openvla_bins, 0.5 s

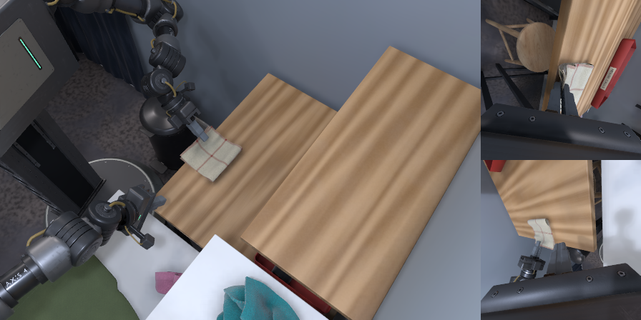R -205 105 1007, 43 -13 89, -43 84 33, 0. L -114 -70 1194, 58 70 42, 55 4 -84, 4. Base. Camera 1842, -3 -47 -88

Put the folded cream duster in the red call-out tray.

128 128 128 128 128 128 0 131 122 108 121 135 125 9 128 128 128
